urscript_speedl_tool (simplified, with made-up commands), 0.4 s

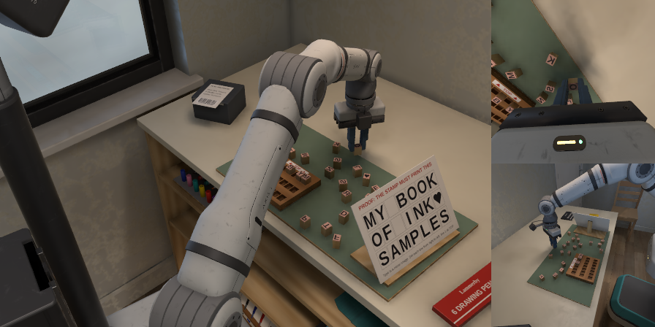R 215 819 1082, 0 100 0, 99 0 15, 18. Camera 876, -5 62 78, 100 8 0

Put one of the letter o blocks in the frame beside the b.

speedl(in_tool([-0.010, -0.173, -0.044, 0.00, 0.00, -0.49]), a=5)
rq_move(255)
